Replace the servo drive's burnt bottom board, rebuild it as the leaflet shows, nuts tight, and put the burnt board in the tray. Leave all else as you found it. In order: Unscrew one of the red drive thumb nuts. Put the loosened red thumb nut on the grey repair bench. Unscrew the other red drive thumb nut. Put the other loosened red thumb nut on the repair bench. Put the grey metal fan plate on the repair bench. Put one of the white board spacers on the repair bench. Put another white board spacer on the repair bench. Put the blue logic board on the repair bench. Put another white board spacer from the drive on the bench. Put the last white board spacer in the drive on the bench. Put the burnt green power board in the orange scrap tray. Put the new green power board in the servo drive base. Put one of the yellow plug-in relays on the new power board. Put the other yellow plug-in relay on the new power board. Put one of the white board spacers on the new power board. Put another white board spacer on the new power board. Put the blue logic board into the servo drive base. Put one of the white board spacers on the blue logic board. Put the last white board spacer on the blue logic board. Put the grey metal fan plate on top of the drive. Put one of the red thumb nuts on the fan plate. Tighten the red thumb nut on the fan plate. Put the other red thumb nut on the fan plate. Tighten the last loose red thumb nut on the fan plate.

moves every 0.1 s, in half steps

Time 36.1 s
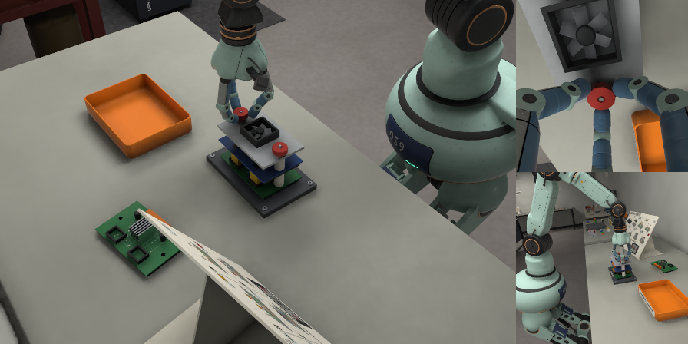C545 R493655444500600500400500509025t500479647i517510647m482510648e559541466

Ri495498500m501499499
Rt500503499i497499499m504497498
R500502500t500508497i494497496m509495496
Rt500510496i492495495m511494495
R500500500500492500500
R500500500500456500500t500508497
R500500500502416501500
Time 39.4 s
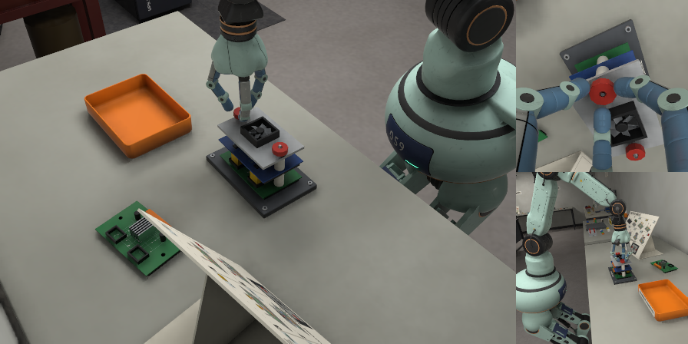C545 R493653444500600500592500461030t500477647i520511647m481512647e560540467

R500498500500606500500i502502500
R501500498500606500500
R501500498498608499500
R500500500498608499500
R499500502500608500500
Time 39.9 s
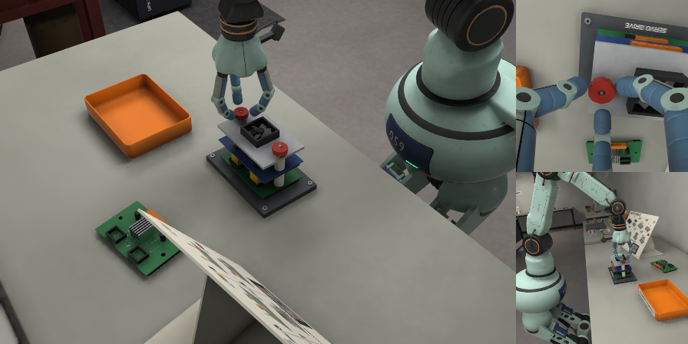C545 R493653444500600500515500401033t500476647i521512647m479512647e561540467

R500502500500602500500
R500510500498578499500
R500516500498548499500
R500512500500522500500
hold
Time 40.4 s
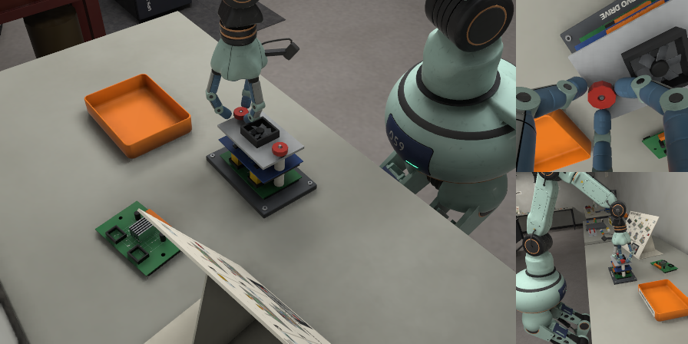C545 R493655444500600500464500407032t500476647i520511646m479512647e559541466

hold
Rt500506500i497499501m505496500
hold
Rt500506499i497498500m505496499
Rt500502499i499500500m502499499
Rt500506498i495497498m507496497
Rt500509496i490494495m511494494
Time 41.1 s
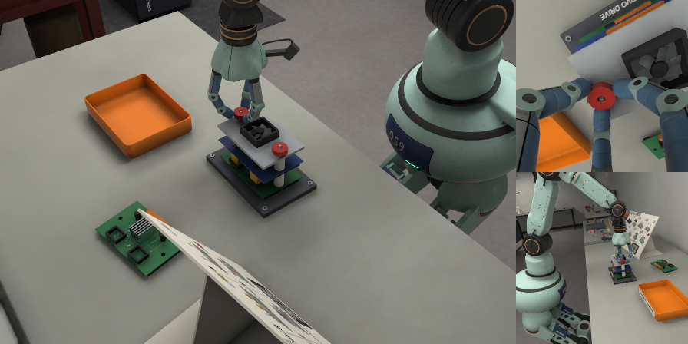C545 R493655444500600500464500407024t500479647i517510647m483510647e559541466

R500500500500494500500t500512495i487492493m514492493
R500500500500458500500
R500500500500420500500
R500500500502402501500
R500500500502400501500
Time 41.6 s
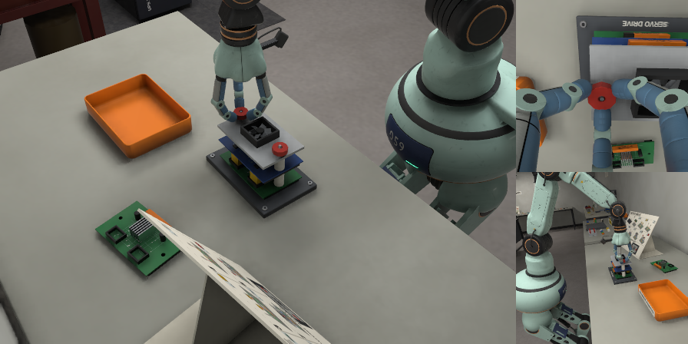C545 R493655444500600500523500403023t500480647i517509646m484510647e559541466

R500498500500398500500
R500498500500398500500
R500498500502400501500
R500498500502400501500
R500498500500400500500
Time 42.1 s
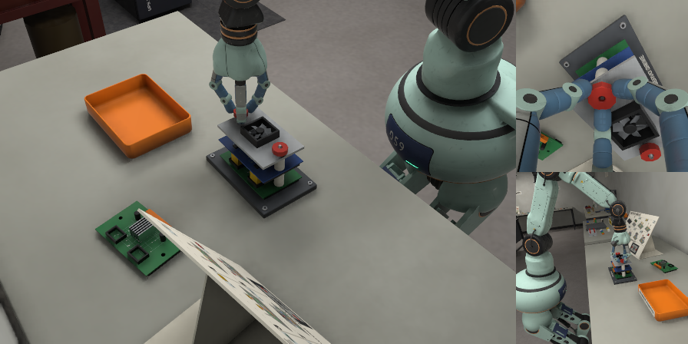C545 R493655444500600500593500464023t500480647i517509646m484510647e560540466

R500498500500406500500
R500498500500442500500
hold
Rt500509496i489495495m510492495
R500500500500500500500t500507497i491496496m508493496
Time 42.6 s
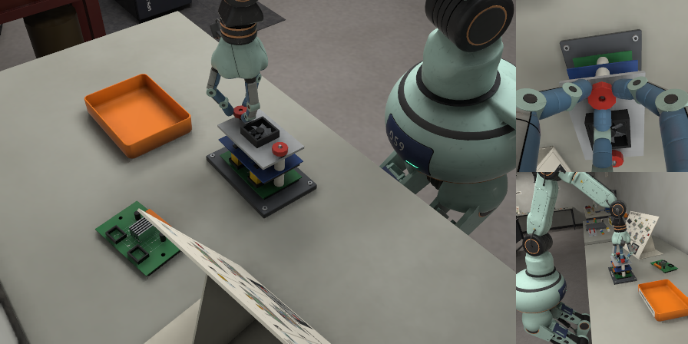C545 R493654444500600500600500498023t500480647i517510646m484510647e560540466

hold
R500498500
R500482500m509494496
R501468503500502500500
R503472512500512500500
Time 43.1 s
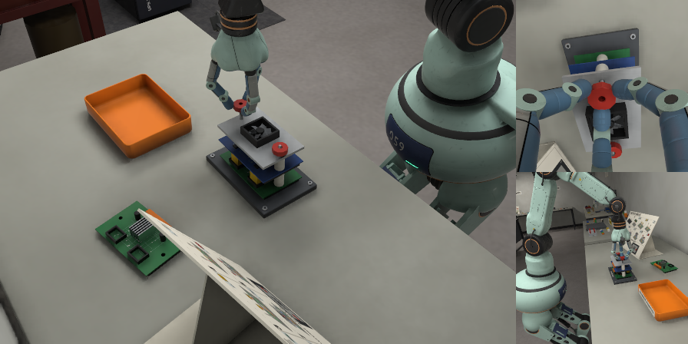C545 R493650445500600500600500496023t500480647i517510646m483509647e562539467

R507486527500526500500
R512502550500552500500
R518514567500580500500
R520522571500594500500
R518524566500600500500t500509496i490494495m511493494
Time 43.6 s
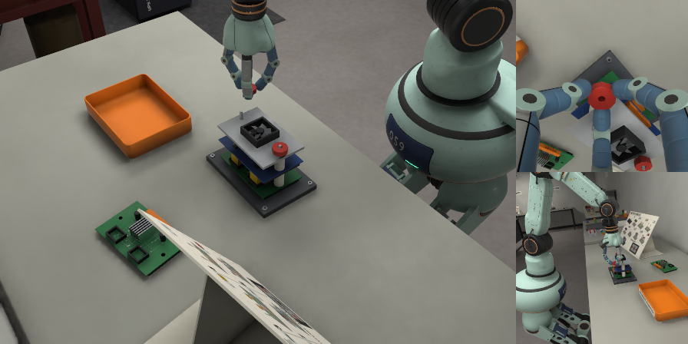C545 R497652460499600499577500436023t500480647i517510646m483509647e566537471

R516526562501602498500t500510495i488493494m512492493
R516528560501602498500t500511495m513492493
R515530558500602500500
R516530556500602500500t500510496m512492494
R516534556500602500500
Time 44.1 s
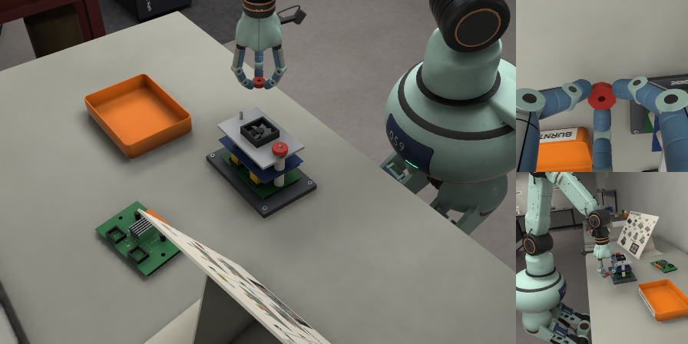C545 R501660476500600499490499401023t500480646i517510646m484510647e565537474

R516540556500600500500
R516550556501598498500
R513556552501592498500
R509560537502566501500
R506560520502540501500
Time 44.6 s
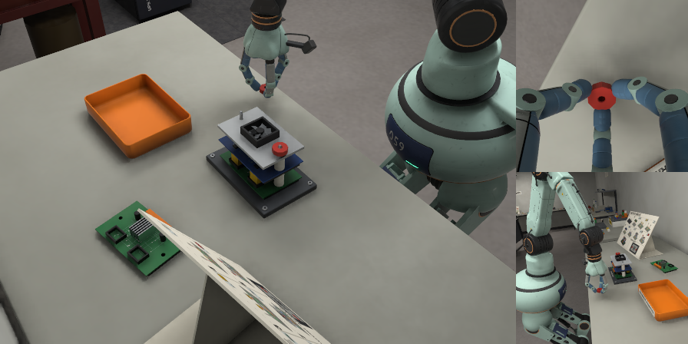C545 R505675489500600500423500436023t500480646i517509646m484510647e556541478

R501546507502518501500
R499528502
R500512500500500500500
R503504499
hold
hold
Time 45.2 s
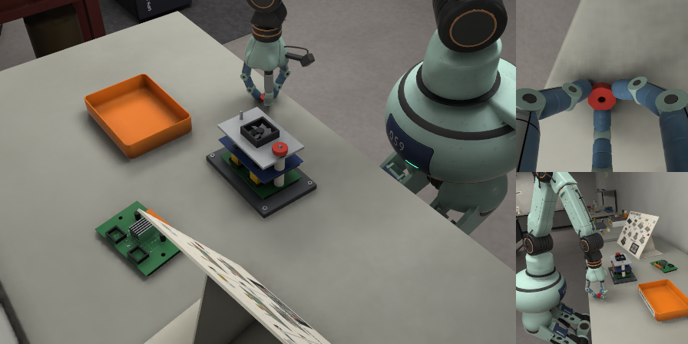C545 R505680490500600500420500440024t500480647i517510646m483510647e550544478

Rt500508497i490495496m509494496
Rt500503499i497498499m503498499
Rt500499500i501501500m499500500
Rt500497500i503502500m497501500
Rt500496500i503502500m497502500
hold
Rm497502500
hold
R498496499
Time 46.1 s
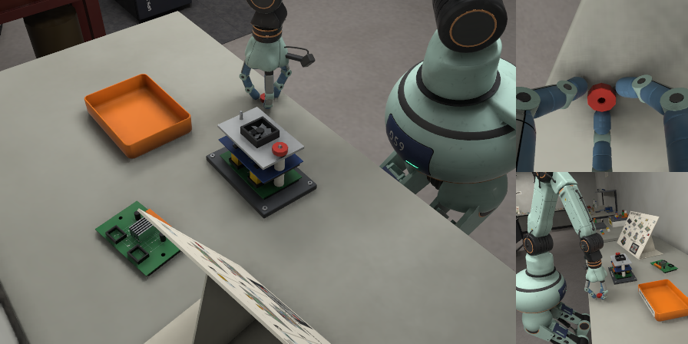C545 R505681490500600500420500440032t500476647i520512646m479512647e550544478

R498478499500502500500
R500458496500508500500i501500500
R503438479500524500500
R505428460500544500500
R505430436500564500500
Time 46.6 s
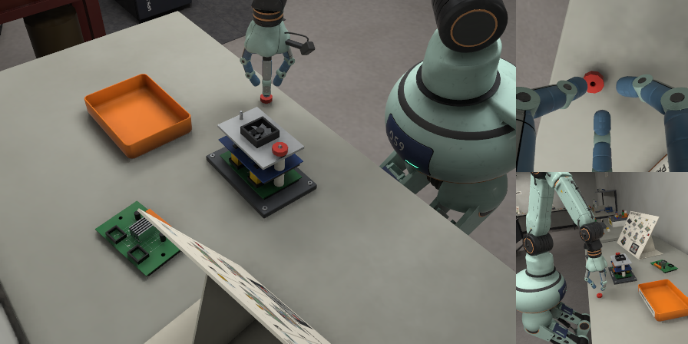C545 R505668485500600500410500456033t500476647i521512647m478513647e561539476

R504436418498578499500
R507446408498588499500
R507456404498594499500
R506462400497600501500
R506468400497600501500
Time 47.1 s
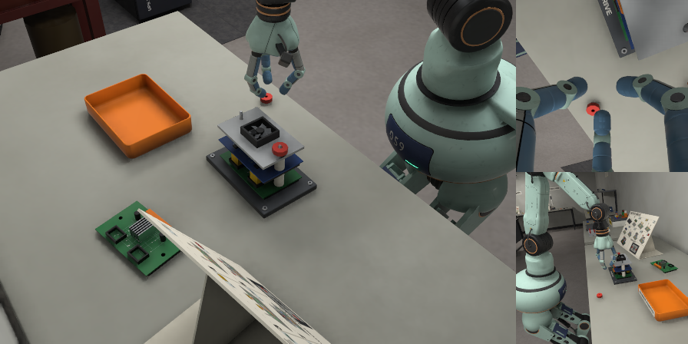C545 R507654461499600501407499537033t500476647i521512647m478513647e573535472

R508472396496600498500
R508478396496596498500
R506484395497588501500
R507488393497580501500
R508498407496564498500
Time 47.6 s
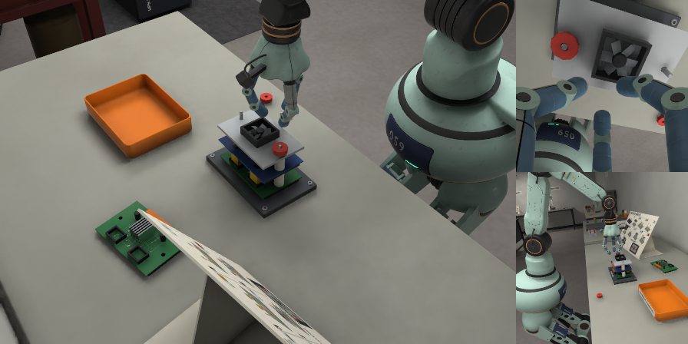C545 R510648432499600501468499595033t500476647i521512647m478513647e572536468

R505508423496546498500
R502522453498526499500
R500532480498512499500
R500532496
R500526500
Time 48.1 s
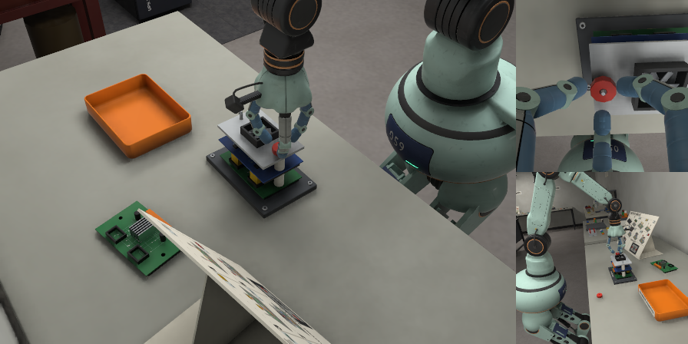C545 R510653421500600500492500600033t500476647i521512647m478513647e566539462

R500514500
hold
hold
hold
Rt500505500i496498500m505497500
hold
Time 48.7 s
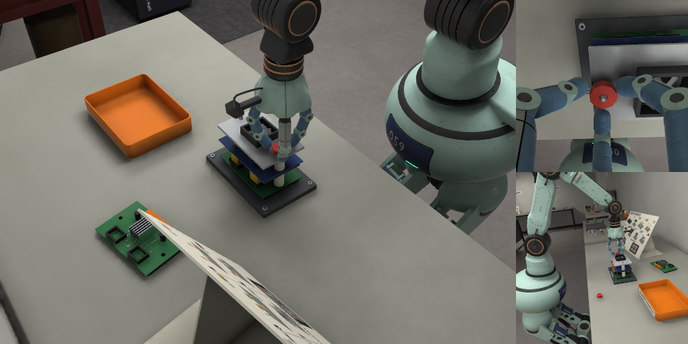C545 R510655421500600500492500600030t500478647i520511647m480512647e566539462

Rt500505500i496498500m505497500
Rt500505500i499500500m505497500
R502502501t500501499i498499499m503498499
Rt500505498i493496497m507496496
Rt500508496i488494495m511494494
Ri488494495
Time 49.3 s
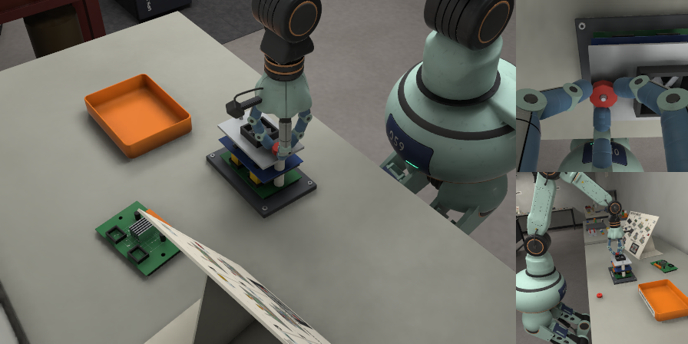C545 R511655421500600500492500600023t500481646i519510647m484509647e566539462

R500500500500476500500t500507497i490495496m508496496
R500500500500432500500
R500500500500402500500
R500500500502392501500i491493495m511497495
R500500500502390501500t500507497i490492495m512496495
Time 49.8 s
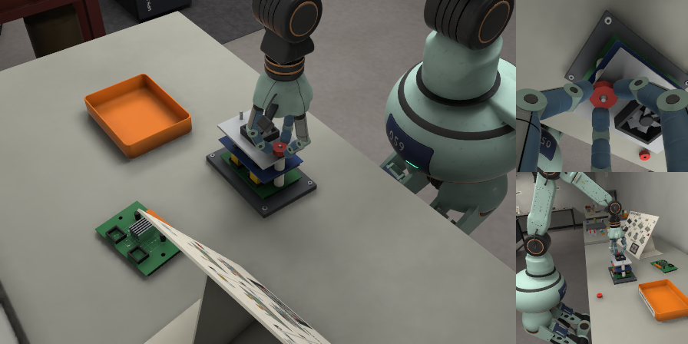C545 R511655421500600500426499567023t500482646i518511646m483509647e566539462

R500500500500390500500t500508496i489491494m514496494
R498500499500390500500t500509496i488491494
R498500499500392500500m515496494
R498500499500390500500
R499500497500390500500
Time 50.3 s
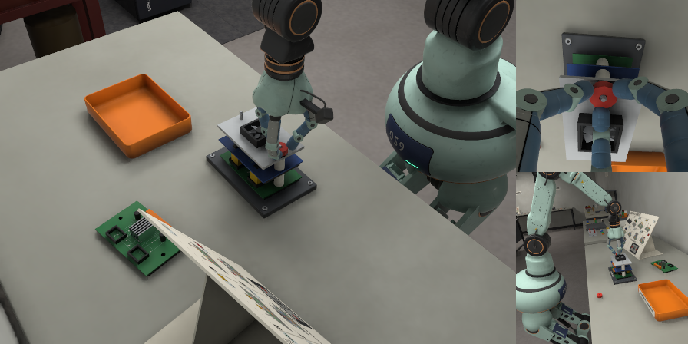C545 R510655422500600500405500470023t500482646i517510646m483509647e566539462

R499500497500392500500
R499500497502392501500
R501500498502392501500
R501500498500392500500
R501502498500392500500
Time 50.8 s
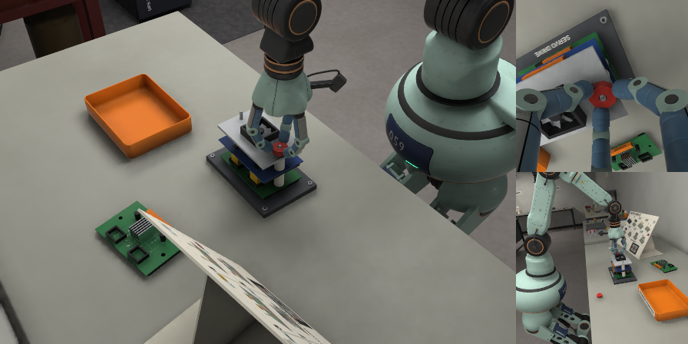C545 R510655422500600500477500403022t500482646i517510646m483509647e566539462

R502502496500390500500
R502500496502390501500i490492494m516497493
R501500498502392501500
R503502499500392500500
R503502499500392500500
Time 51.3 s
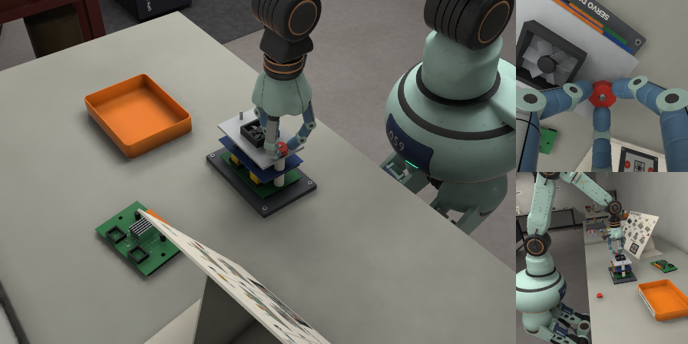C545 R510655421500600500572500431023t500481646i518509646m484509647e566539462

R503500499502392501500
R503500499502392501500
R503502499501392498500
R502502501501390498500
R502500501500416500500i487494494m513496494
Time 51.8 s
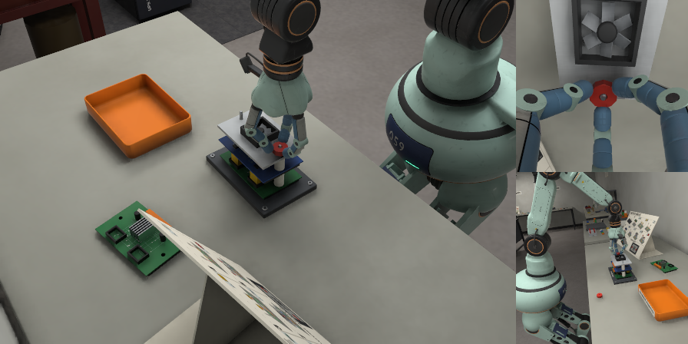C545 R510655421500600500597500524023t500482646i519509646m484510646e566539462

R504500502500460500500
hold
R502502501
hold
R502500501t500505498i494497497m507498497
R502498501t500499500i499500500m501500500
R502498501500510500500t500498500i502501500m498501500
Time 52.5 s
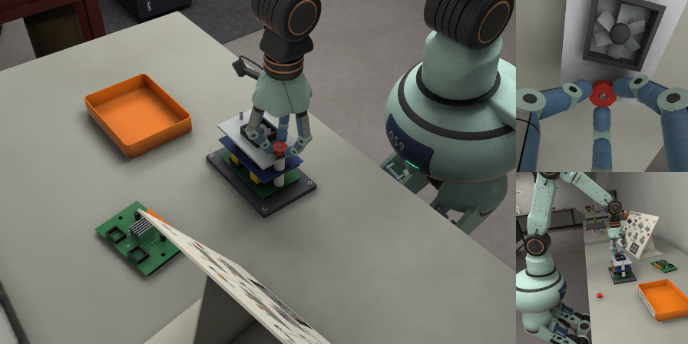C545 R510655421500600500594500533025t500480647i519510646m483509647e566539462

R502496501500524500500t500496500i503502500m497502500
R502494501500550500500
R500494500500584500500i501501500
R500496500500606500500m498501500
R500498500500612500500t500499500m498501500
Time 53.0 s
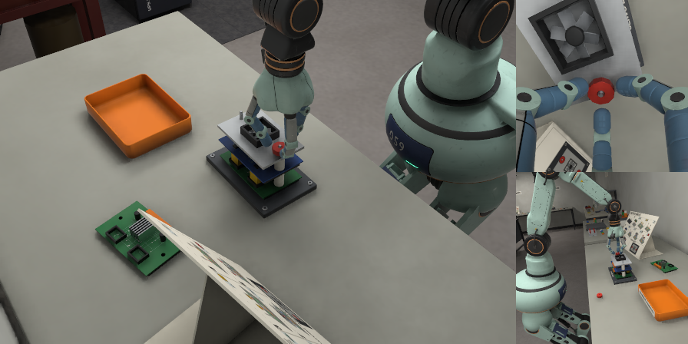C545 R510654421500600500593500464031t500477646i521511646m480511647e567538463

R500500500498612499500i500501500
R500500500498610499500
R500500500500612500500
R500500500500612500500
R500500500498612499500
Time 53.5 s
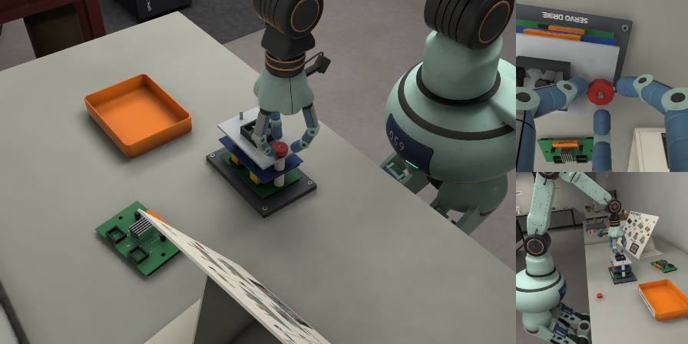C545 R511654421500600500514500401033t500476646i521512646m479512647e567538463

R500500500498612499500
R500500500500610500500
R500500500500612500500
R500500500498614499500
R500500500498612499500
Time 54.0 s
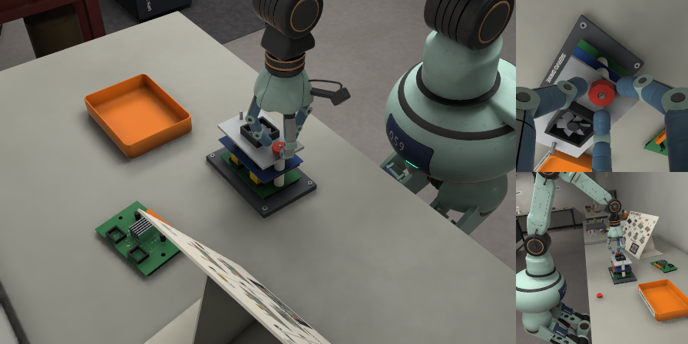C545 R511654421500600500420500440033t500476646i521512646m479512647e567538463

R500500500498610499500
R500500500500612500500
R500500500500614500500
R498500499498612499500
R500500500498612499500
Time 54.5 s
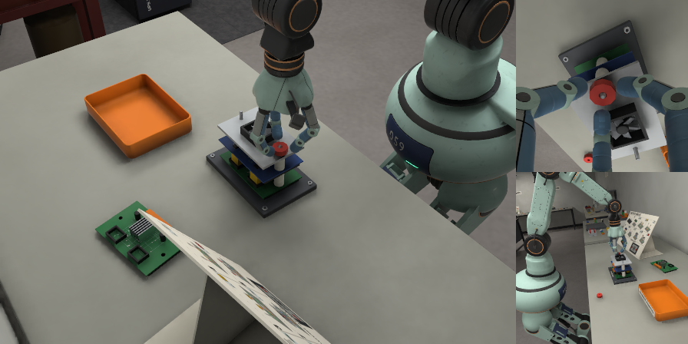C545 R510654421500600500409500541033t500476646i521512646m479512647e566539462

R500500500500612500500
R500500500500612500500
R500500500500612500500
R500504500500596500500
R500508500499564502500
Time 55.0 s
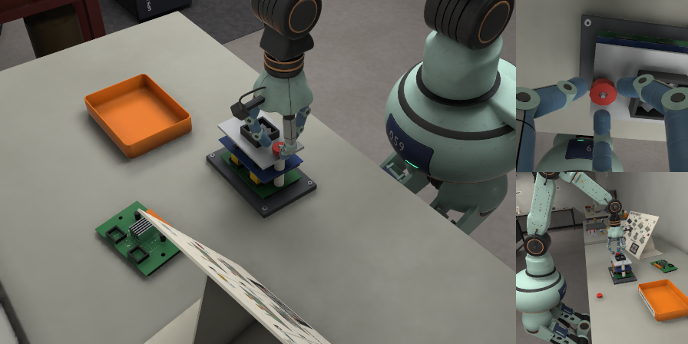C545 R510654421500600500482500598033t500476646i521512646m479512647e566539462

R500510500499534502500
R500506500500512500500
hold
R500500500500500500500
hold
Rt500505500i496498500m504497500
hold
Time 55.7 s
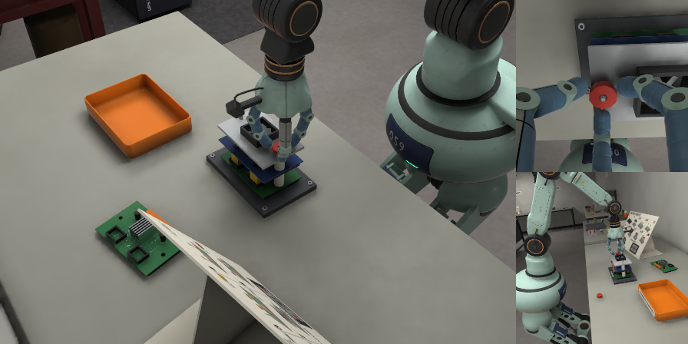C545 R510655421500600500492500600031t500477646i521512646m480512647e566539462

Rt500505500i496498500m504498500
Rt500505500i498499500m505498500
Rt500501499m502499499
Rt500504498i494496497m506496497
Rt500507496i489494494m510494494
Rt500507497i490495495m509495495
R500498500500476500500i492495496m508496496
R500498500500432500500
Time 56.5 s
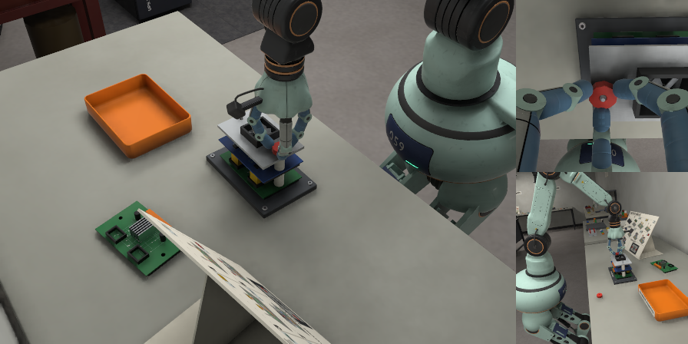C545 R510655421500600500484500599023t500481646i517510646m483509646e566539462

R500498500500402500500
R500500500500392500500i492494496m509496496
R500500500502392501500t500507497i491494496m511495495
R500498500502390501500t500508496i489493495m512494494
R500498500500390500500t500509496i489492495
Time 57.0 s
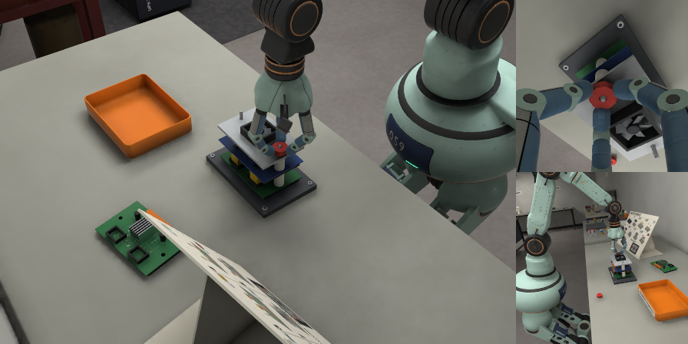C545 R510655421500600500409500541023t500482646i517511646m483509646e566539462

R500498500500392500500m513494494
R501498498500392500500
R501500498502390501500
R501500498502390501500
R501498498501390498500
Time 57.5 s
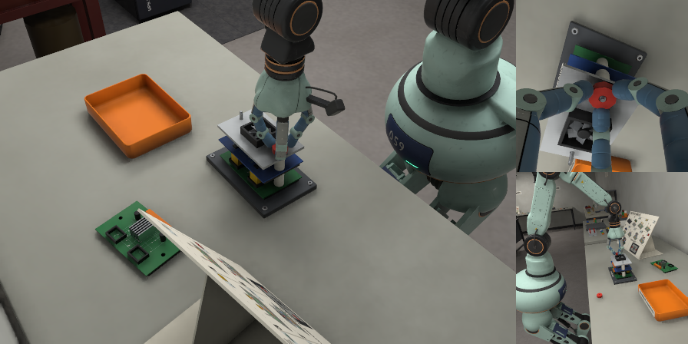C545 R510655421499600500418499443022t500482646i516510646m483509646e566539462

R501498498501392498500
R501500498502390501500
R501500498502390501500
R501500498500390500500
R501500498500392500500
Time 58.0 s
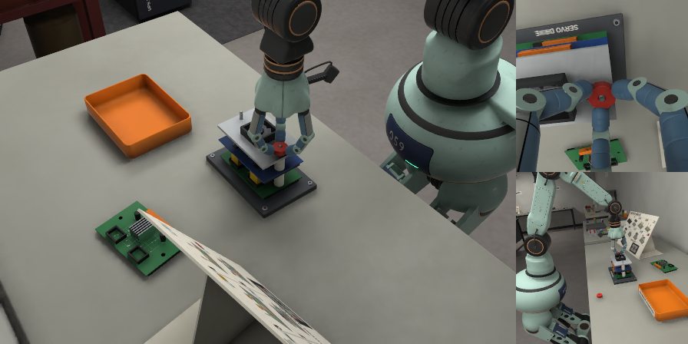C545 R510655421500600500508500400022t500481646i516510646m483508646e566539462

R503500499500392500500
R503500499500390500500
R503500499502392501500
R503500499502392501500
R503500499500392500500
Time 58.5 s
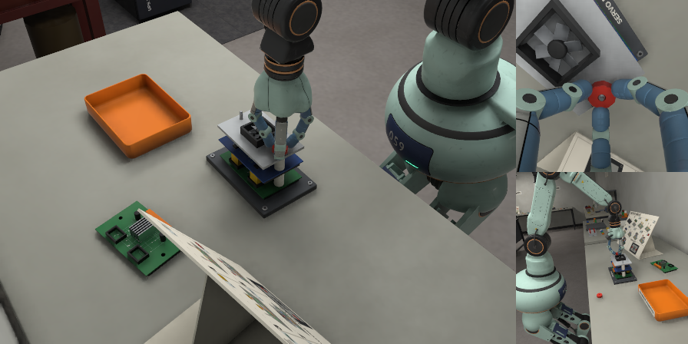C545 R510655421500600500590500456022t500481646i517509646m483508646e566539462

R502500501500392500500
R502500501502390501500
R500500500502416501500
R500500500500460500500
hold
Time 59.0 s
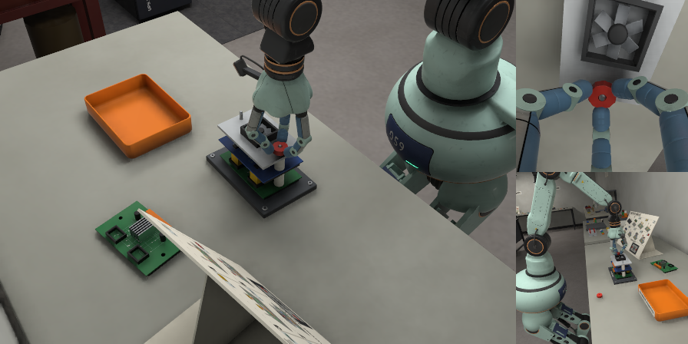C545 R510655421500600500594500533022t500481646i517509646m484508646e566539462

Rt500507497i494495496m508498496
hold
R502498501t500503498i497497498m504499498
Rt500501500i499500500m500499500
R500496500500508500500t500498500i501501500m498500500
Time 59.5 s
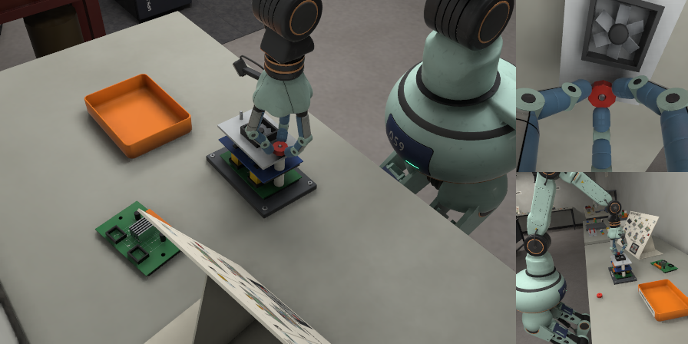C545 R510655421500600500594500534024t500480646i518509646m483509646e566539462

R500494500500524500500t500497500i503502500m497502500
R500492500500550500500
R500494500500584500500m497502500
R500496500498604499500t500499500i501501500
R500498500498610499500t500499500m499501500
